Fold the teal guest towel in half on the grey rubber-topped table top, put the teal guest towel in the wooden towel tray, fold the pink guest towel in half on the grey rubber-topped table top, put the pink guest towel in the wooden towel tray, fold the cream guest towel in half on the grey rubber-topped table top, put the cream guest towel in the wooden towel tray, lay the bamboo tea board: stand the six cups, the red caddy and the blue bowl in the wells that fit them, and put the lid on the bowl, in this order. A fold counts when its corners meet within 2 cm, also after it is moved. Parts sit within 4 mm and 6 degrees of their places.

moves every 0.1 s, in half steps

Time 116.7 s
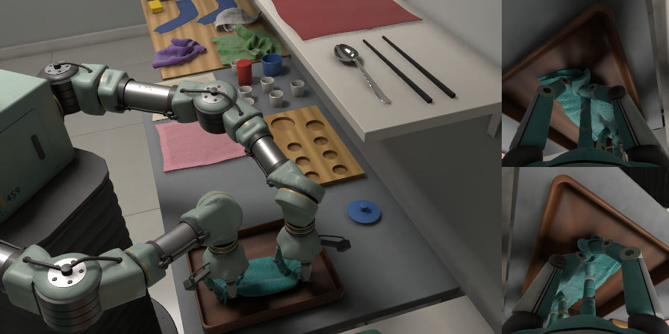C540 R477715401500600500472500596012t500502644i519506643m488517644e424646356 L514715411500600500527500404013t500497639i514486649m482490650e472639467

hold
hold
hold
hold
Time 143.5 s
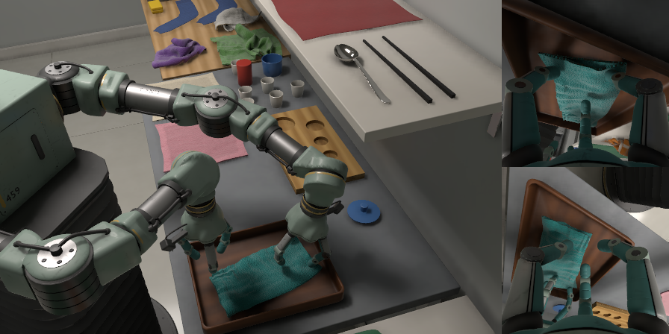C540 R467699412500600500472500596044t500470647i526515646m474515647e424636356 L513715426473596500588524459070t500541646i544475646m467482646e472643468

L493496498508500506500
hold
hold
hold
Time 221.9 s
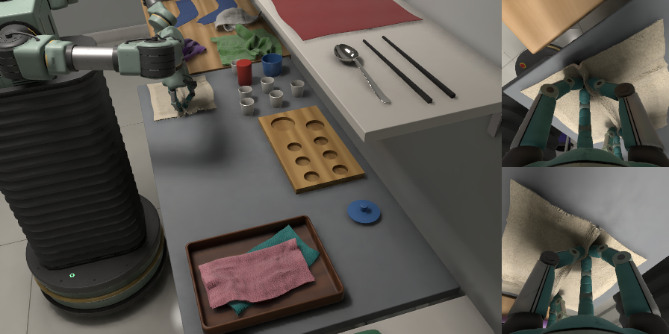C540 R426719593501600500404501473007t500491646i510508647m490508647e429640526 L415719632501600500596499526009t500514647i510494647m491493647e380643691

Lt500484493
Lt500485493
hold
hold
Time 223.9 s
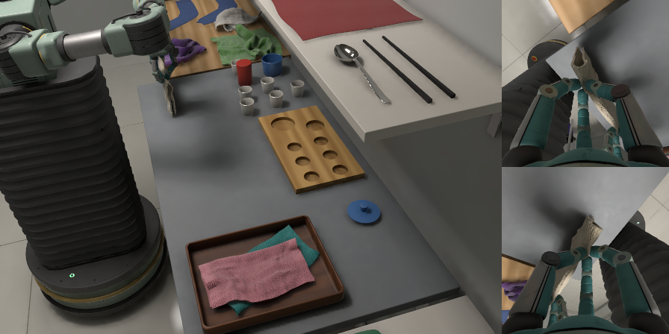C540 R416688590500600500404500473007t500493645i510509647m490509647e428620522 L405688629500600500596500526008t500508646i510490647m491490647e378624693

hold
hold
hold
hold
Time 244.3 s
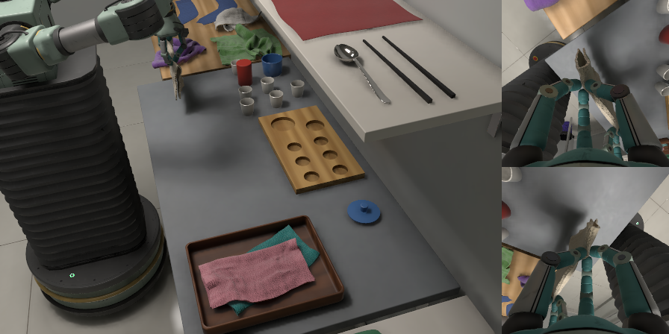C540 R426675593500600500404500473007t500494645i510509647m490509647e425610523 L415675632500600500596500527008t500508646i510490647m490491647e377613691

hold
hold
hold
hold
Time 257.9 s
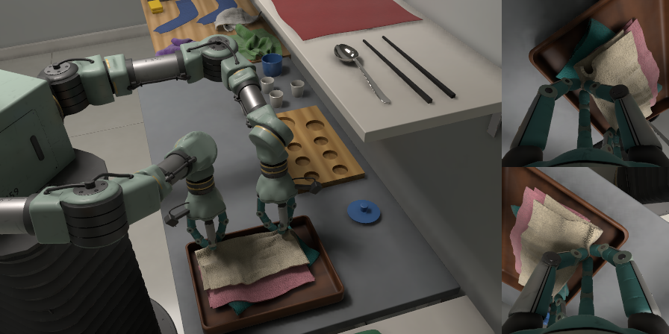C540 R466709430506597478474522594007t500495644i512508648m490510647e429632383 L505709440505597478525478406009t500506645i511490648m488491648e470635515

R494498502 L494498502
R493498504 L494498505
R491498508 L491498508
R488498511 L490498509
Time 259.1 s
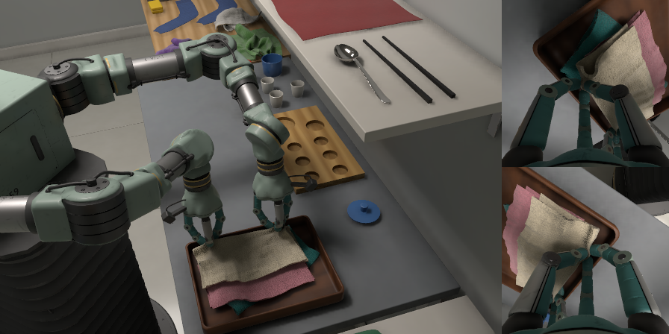C540 R463709433506597478474522594007t500495644i512508648m490510647e429633385 L503709443506597478525478406009t500506645i511490648m488491648e469635518

hold
Rt500484503i504501499m493499499 Lt500514502i505502499m497501498
Rt500472503i513506499m484503499 Lt500525501i514497498m488496497
Rt500463501i521510498m476508498 Lt500535500i522493498m480491497
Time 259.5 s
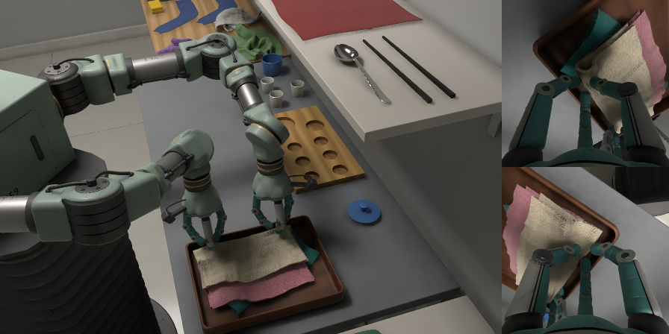C540 R463709433506597478474522594027t500477647i518511647m482510646e429633385 L503709443506597478525478406025t500522647i518490646m483490646e469635518

Rt500480500i515508500m484508500 Lt500521500i516492500m484492500
Rt500495499i508504500m493505500 Lt500507500i508495501m492495501
Rt500504501 Lt500497501i501498501
R497496500t500504500i499500500 L496496501i499499500
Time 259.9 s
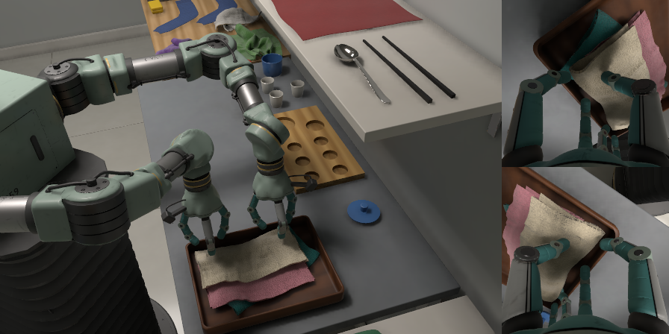C540 R463709433506597478474522594052t500465647i529516646m471517646e429633385 L503709443506597478525478406052t500535647i530484647m471483646e469635518

R497494503 L496494504
R495492507t500501500 L495492507t500499500
R494490511 L494490511
R491486514501500501500 L493486514503500500500
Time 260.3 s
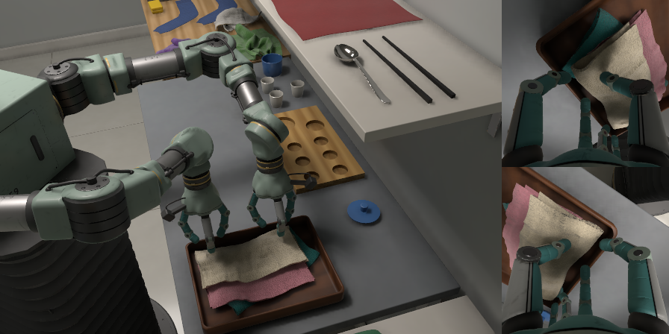C540 R463709434506597478474522594051t500467647i529516646m471516646e429633386 L503709445506597478525478406051t500534647i529483646m471484647e469635519

R492484515504500502500 L492482515
R492478512 L492478512506500500500
R494472511507500502500 L492472509507500502500
R496464504507500502500 L496464504508500503500
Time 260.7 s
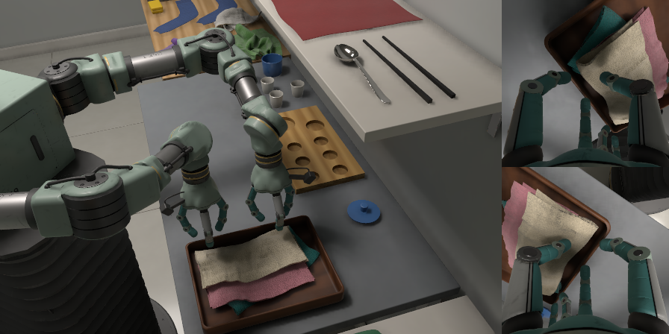C540 R462706436505598481474520595051t500467647i529516646m471517646e429631386 L502706447505598481526480405051t500533647i529483646m471484647e468633520

R497460500510500502500 L497458500510500502500
R497466497 L497466497
L497478497506500500500
R497490500503500500500 L497490500
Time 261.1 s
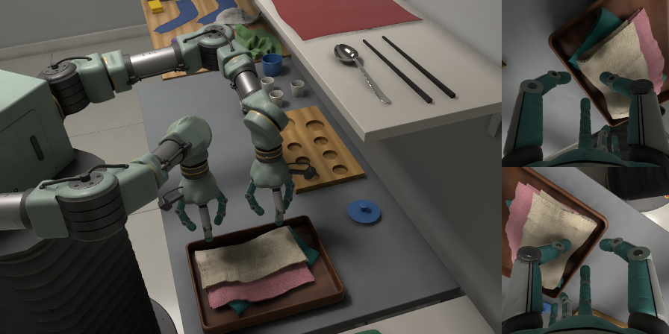C540 R462701436504599484474516595051t500467647i529516646m471517646e429629384 L502701447504599485526484405051t500533647i529483646m471484647e469630518

hold
hold
hold
R496496493 L499496496500496500500
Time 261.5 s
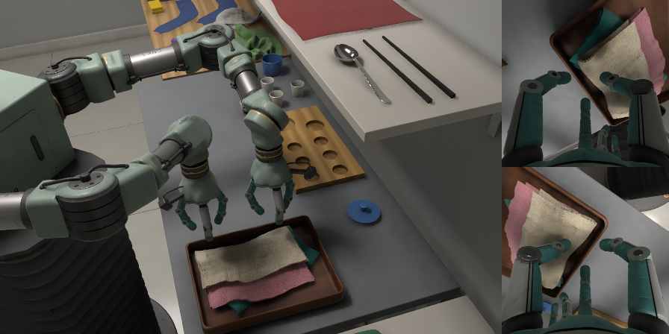C540 R463701436504599485474516595051t500467647i529516646m471517646e429629384 L502701447504599485526485405051t500533647i529483646m471484647e469629518

R497494484501498501500 L499494490501492499500
R496492471504496502500 L501492483503484500500
R498490459507494502500 L504490478504474499500
R497488449507492502500 L506488471506466498500
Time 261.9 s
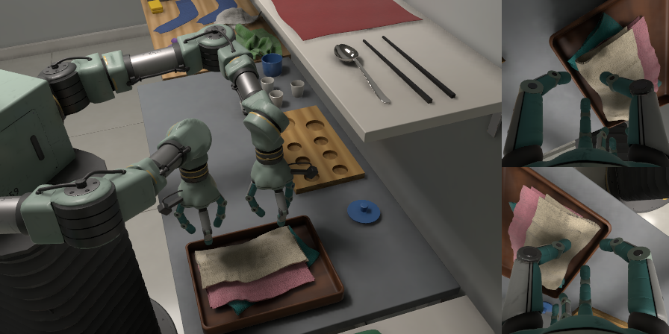C540 R462700432504599487472513595051t500467647i529516646m471517646e429628379 L503700445505599487534486407051t500533647i529483646m471484647e470629516

R499486442508490503500 L508486466507462496500
R498484440508490503500 L508486464507460496500
R500484439508490503500 L508486464507460496500
R497484439508490503500 L509486465507458496500
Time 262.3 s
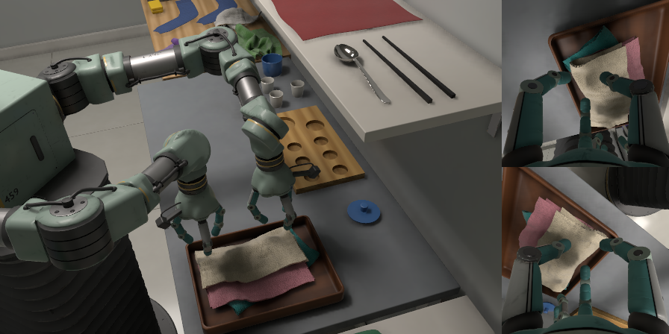C540 R462698423503600492467509594051t500467647i529516646m471517646e427627369 L505699440510599492553488416051t500533647i529483646m471484647e472628509

R498484438508490503500 L509486465507458496500
R498484438508490503500 L509486465507458496500
R498484438508490503500 L509486465507460496500
R498486440508490503500 L508486466506462498500
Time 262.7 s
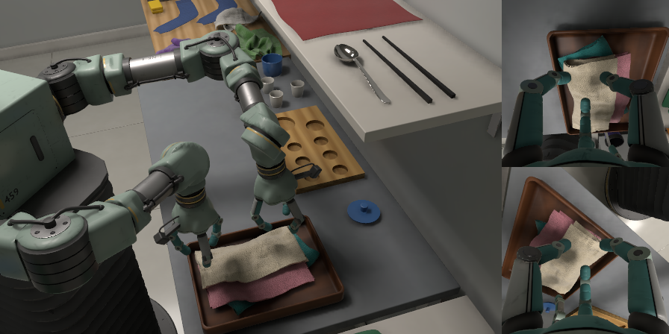C540 R462696414501600496461504592051t500467647i529516646m471517646e424627359 L506697434512599499570490430051t500533647i529483646m471484647e473626501

R499486445507492502500 L508486469506464498500
R498488456507492502500 L504488475506470498500
R498490467 L503490482504478499500
hold
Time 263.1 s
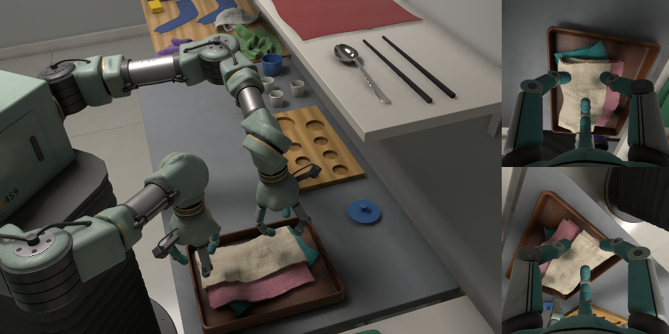C540 R462695407500600500458500591051t500467647i529516646m471517646e421626351 L508696431513599503580491441051t500533647i529483646m471484647e474625494

hold
hold
hold
hold
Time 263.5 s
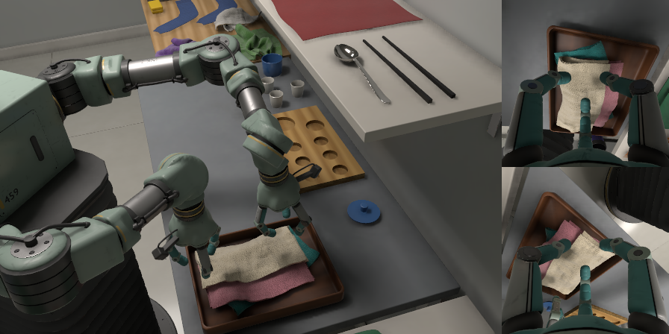C540 R462695407500600500458500591051t500467647i529516646m471517646e421626351 L508696431513599504581492442051t500533647i529483646m471484647e474625493

R497496497e501510501 L497496497e499502493
Re500512500 Le499506493
Re499516501 Le498510494
Re500514503 L497496500e498516494
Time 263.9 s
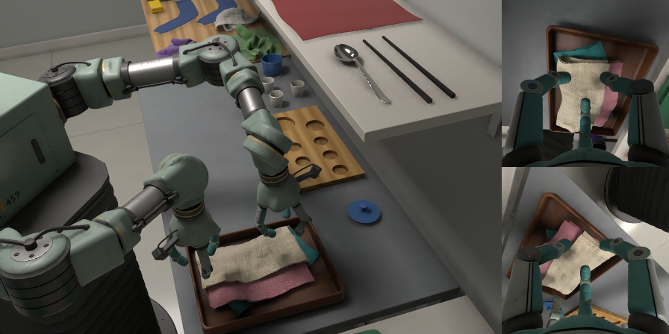C540 R462695406500600500458500591051t500467647i529516646m471517646e421627350 L508696430513599504581492442051t500533647i529483646m471484647e474625493

Re498516504 Le497520497
Re498518504 L497494500e496522496
Re496520504 Le496524496
Re496520504 Le495524494
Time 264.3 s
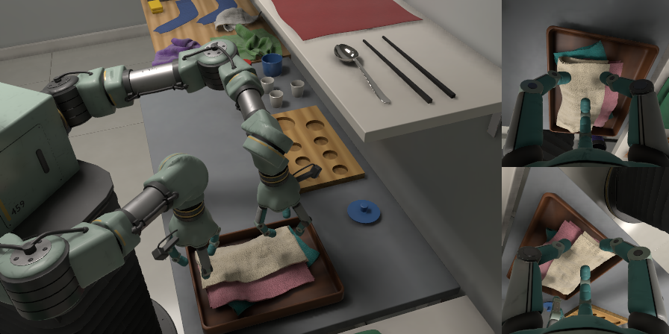C540 R462695406500600500458500591051t500467647i529516646m471517646e420629351 L508696430513599504581491442051t500533647i529483646m471484647e473628493

Re495520507 Le495524494
Re495520507 Le495524494
Re495520507 Le495524494
R497498500e497518505 Le496522493
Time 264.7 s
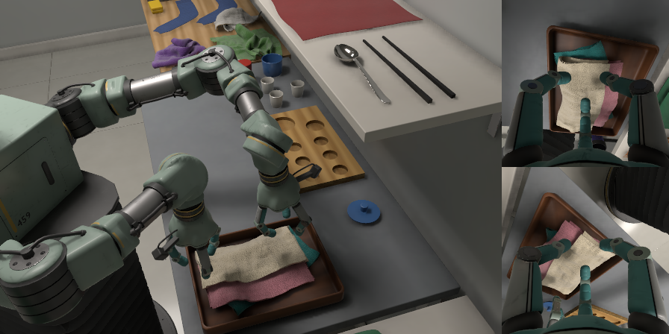C540 R462695406500600500458500591051t500467647i529516646m471517646e419632351 L508695430513599504581491442051t500533647i529483646m471484647e472631493

Re497516505 Le496518493
L496498498
hold
hold
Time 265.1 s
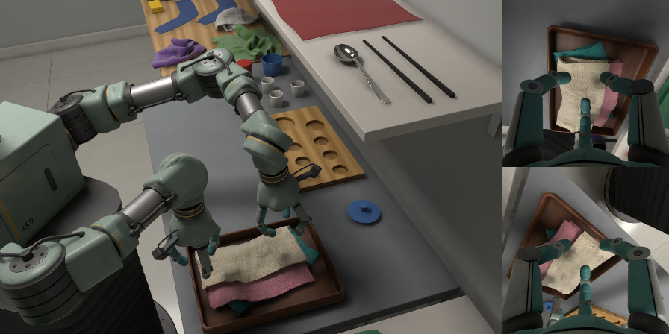C540 R462695406500600500458500591051t500467647i529516646m471517646e418634351 L508695430513599504581492442051t500533647i529483646m471484647e472633493

hold
hold
B498503498
B492511491
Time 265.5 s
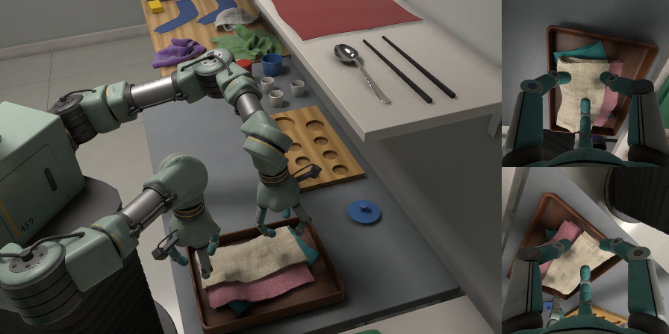C540 R462695406500600500458500591051t500467647i529516646m471517646e418634352 L508696430513599504581492442051t500533647i529483646m471484647e472633493

B484523482
B475534473
B469543467
B465550462
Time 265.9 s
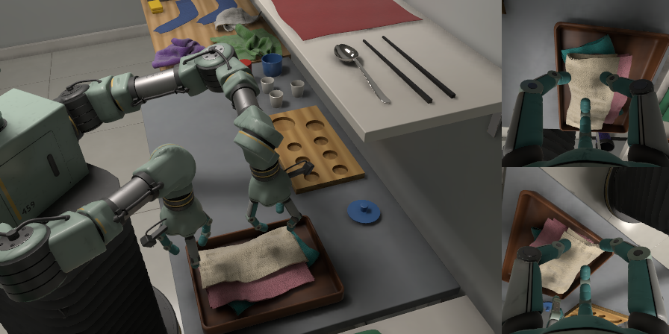C540 R455695416500600500465500594051t500467647i529516646m471517646e409634362 L503695436513599503576492436051t500533647i529483646m471484647e472633500

B463554459
B462554457
B464552459
B467547463
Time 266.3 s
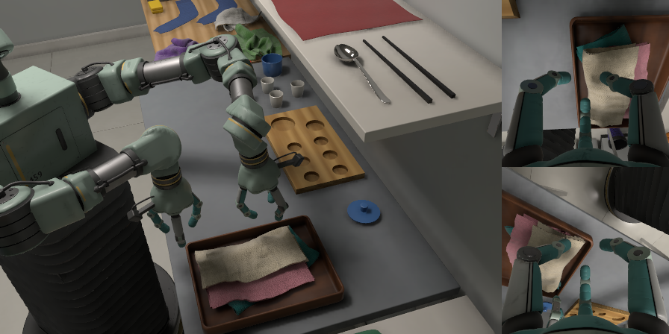C540 R448695430500600500477500597051t500467647i529516646m471517646e396634382 L497695444513599501568491427051t500533647i529483646m471484647e474633511

B472539470
B479529477
B487518486
hold
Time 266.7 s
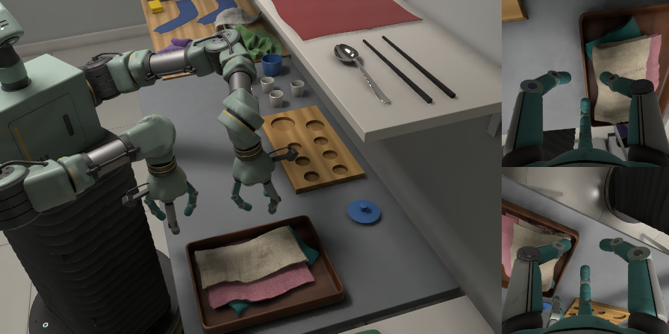C540 R445695438500600500482500598051t500467647i529516646m471517646e388634394 L495695449513599500564491423051t500533647i529483646m471484647e476633517

hold
hold
L497496503
hold
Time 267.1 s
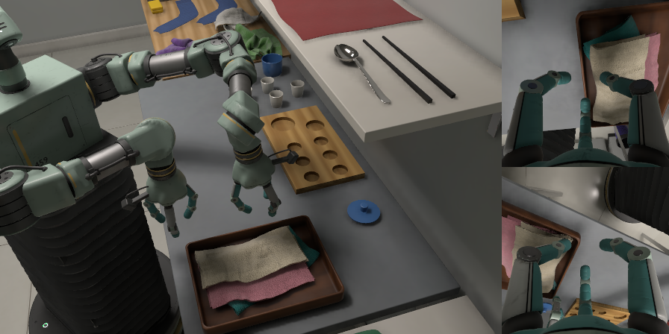C540 R445695436500600500482500598051t500467647i529516646m471517646e388634394 L495696448513599501564492424051t500533647i529483646m471484647e476633518

hold
hold
hold
hold
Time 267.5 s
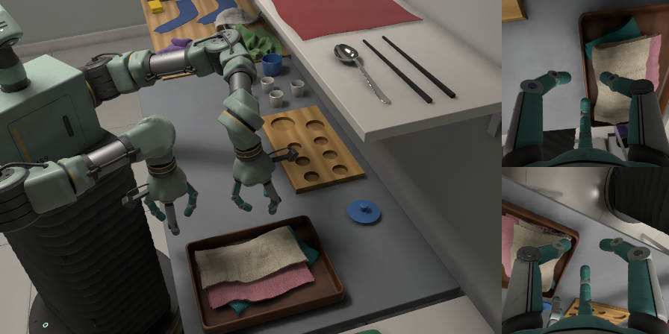C540 R445695437500600500482500598051t500467647i529516646m471517646e389634395 L495696449513599500564492424051t500533647i529483646m471484647e476633518

hold
hold
hold
L495496507500498500500t500506500i505497500m495497500
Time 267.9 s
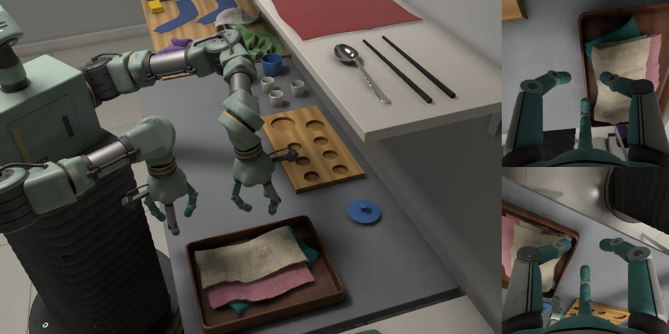C540 R445695437500600500482500598051t500467647i529516646m471517646e389634395 L495696449513599500564492424051t500534647i529483646m471484647e476633518

L495498512500496500500
L494498524499492499500t500505500
L495498534499490499500
L494498548499486499500
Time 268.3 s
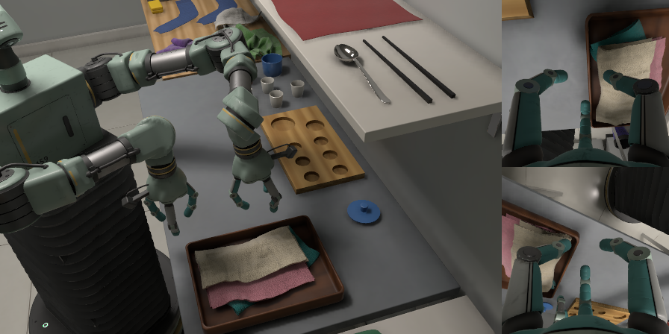C540 R445695437500600500482500598051t500467647i529516646m471517646e389634395 L495696452514599500567491426062t500539647i534481647m466481647e476633521

L492496560499482499500
L491498575497478500500
L489498587497474500500
L490498600496470498500
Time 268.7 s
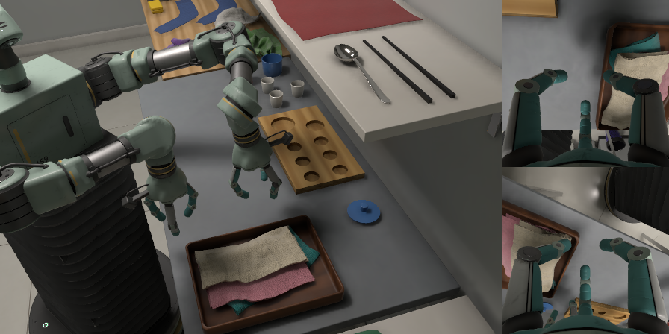C540 R445695437500600500482500598051t500467647i529516646m471517646e389634395 L494696464514599500575490435062t500539647i534481647m466481647e477634532

L488498607496468498500
L487498613497466497500
L487500615499466499500
L487498615497466500500
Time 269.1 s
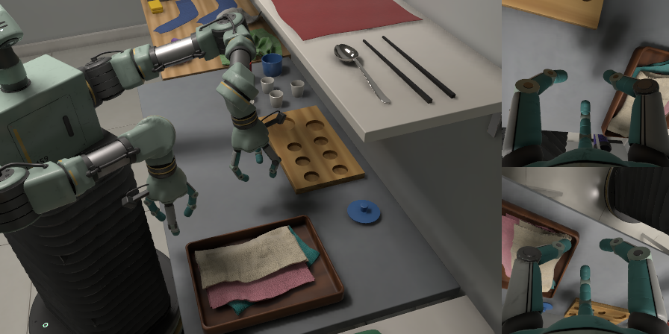C540 R445695437500600500482500598051t500467647i529516646m471517646e389634395 L493696481515599501585487449062t500539647i534481647m466481647e477635548

L487500615497466500500
L486500617496466498500
L487498615497466497500
L487498615497466497500
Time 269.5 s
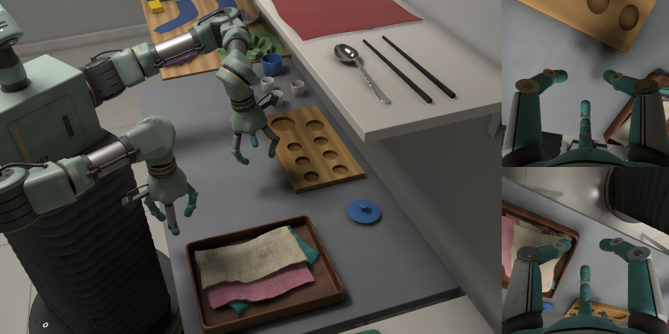C540 R445695437500600500482500598051t500467647i529516646m471517646e389634395 L492696499516599502593486466062t500539647i534481647m466481647e473639566

L487498615496464498500
L487500615497464500500
L487500615497464500500
L487500615497466500500
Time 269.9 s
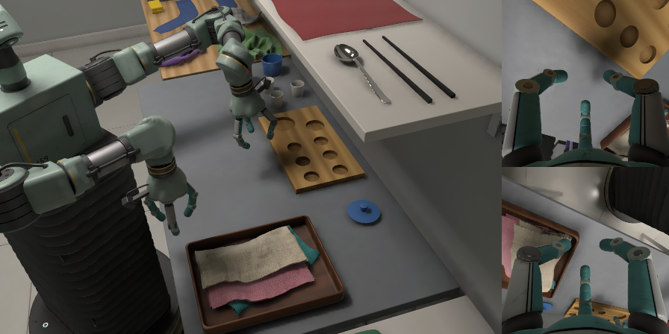C540 R445695437500600500482500598051t500467647i529516646m471517646e389634395 L491697517516599502598485485062t500539647i534481647m466481647e466644582

L487498615497466497500
L487498615497466497500
L487498615497466497500
L487500615497466500500
